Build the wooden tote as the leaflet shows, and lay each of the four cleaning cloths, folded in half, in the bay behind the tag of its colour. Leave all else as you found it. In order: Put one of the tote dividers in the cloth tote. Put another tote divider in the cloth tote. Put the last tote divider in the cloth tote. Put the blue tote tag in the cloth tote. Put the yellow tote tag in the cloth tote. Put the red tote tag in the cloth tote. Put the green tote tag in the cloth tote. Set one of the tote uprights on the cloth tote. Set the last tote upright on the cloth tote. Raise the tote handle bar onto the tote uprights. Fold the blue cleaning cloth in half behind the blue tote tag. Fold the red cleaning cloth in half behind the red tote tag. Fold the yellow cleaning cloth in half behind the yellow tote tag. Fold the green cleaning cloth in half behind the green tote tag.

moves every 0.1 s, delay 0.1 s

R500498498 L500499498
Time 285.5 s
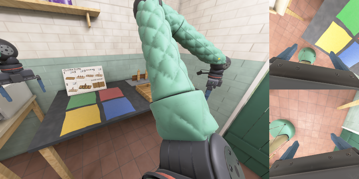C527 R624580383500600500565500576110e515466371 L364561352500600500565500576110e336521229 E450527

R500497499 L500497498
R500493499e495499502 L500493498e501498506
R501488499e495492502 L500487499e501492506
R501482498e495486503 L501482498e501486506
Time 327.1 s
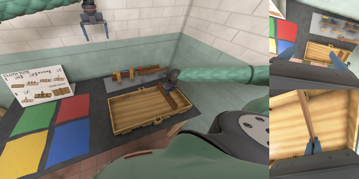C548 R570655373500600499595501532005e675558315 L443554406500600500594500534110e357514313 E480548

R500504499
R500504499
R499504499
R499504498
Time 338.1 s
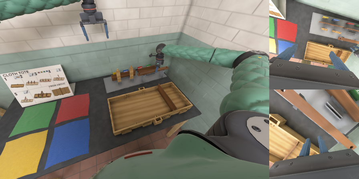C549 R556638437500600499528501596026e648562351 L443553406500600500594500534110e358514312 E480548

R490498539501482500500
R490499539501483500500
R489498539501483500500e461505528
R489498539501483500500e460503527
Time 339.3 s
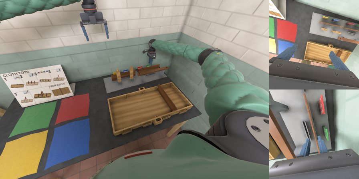C549 R546649479500600499465500594026e614571373 L444554405500600500594500534110e358513312 E480548

R499533498
R499523498
R499515498
R500506498
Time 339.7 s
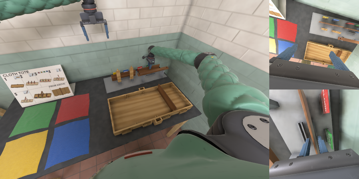C549 R546661479500600500465500594026e612575373 L444554405500600500594500534110e358513312 E480548

hold
R500498499
hold
R499498499500500500474
hold
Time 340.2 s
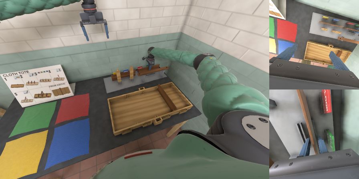C549 R546664479500600500465500594026e611577373 L444554405500600500594500534110e358514312 E480548

hold
hold
hold
hold
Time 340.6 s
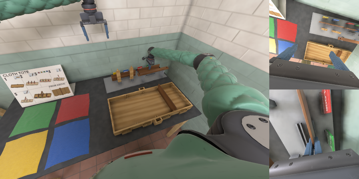C549 R546664479500600500465500594005e611577373 L444554405500600500594500534110e358514312 E480548

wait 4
R500496498
hold
hold
hold
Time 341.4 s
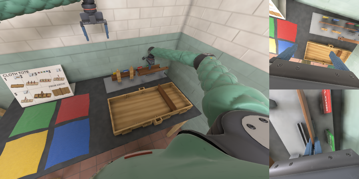C549 R546663479500600500465500594005e612576373 L444554405500600500594500534110e358514312 E480548

R500493499
R499486499
R499476499e490493506
R499468498
R500459498
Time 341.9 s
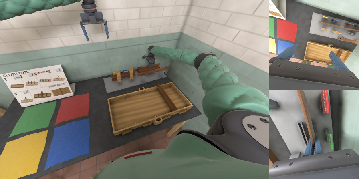C549 R546659479500600500465500594005e612574373 L444554405500600500594500534110e358513312 E480548

R499452498
R499450498
R500451498e493484505
R500458492500501499500e495485505
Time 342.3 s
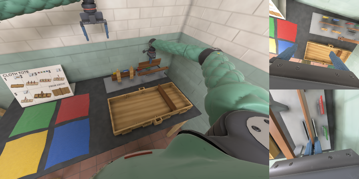C549 R546642479500600500465500594005e616567373 L444553405500600500594500534110e358513312 E480548

R500465484500504499500
R502478472499509500500
R505487463500514500500
R505495456500517500500
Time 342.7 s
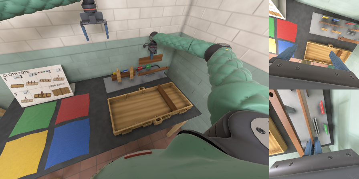C549 R546628474500600500471500596005e622561370 L444554405500600500594500534110e358514312 E480548

R504498453499518500500e522500486
R504499452499518500500
R504499451499517500500
R504499451499517500500
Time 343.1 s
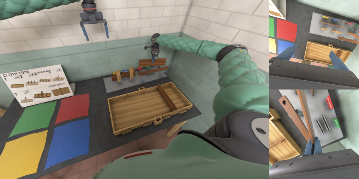C549 R548627456501600500495500600005e634560362 L444553405500600500594500534110e358513312 E480548

R505500451499518500500
R505499452500518500500
R505499452500518500500e518500484
R503500451500517501500e517499484
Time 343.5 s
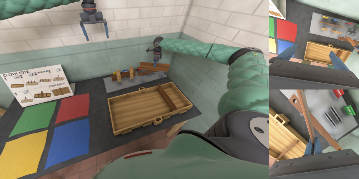C549 R550627437501600500519500598005e646560353 L443553406500600500594500534110e358513312 E480548

R500501452499517501500e513500487
R495502452499517500500e510502490
R491503454499517500500
R487504454500518500500
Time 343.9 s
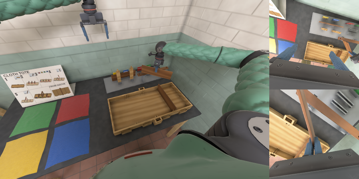C548 R550628418500600500543500590005e654559346 L443554406500600500594500534110e357514313 E480548

R486505454500518500500
R485505454500517500500
R485505453499517500500
R485505454499517500500
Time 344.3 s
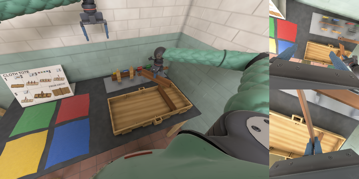C548 R545631399501600501564499577005e657561342 L443554406500600500594500534110e358514313 E480548

R485505454500517500500e499502502
R485505454500517500500
R485504454500517500500
R485505454500518501500
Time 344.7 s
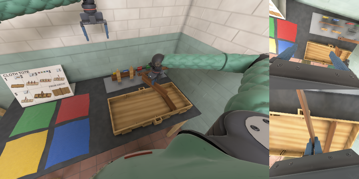C548 R539633382501600501581499559005e657561342 L443554406500600500594500534110e358514313 E480548

R486506455500517501500
R488511461499515500500
R489517467499512500500
R494523481500507500500
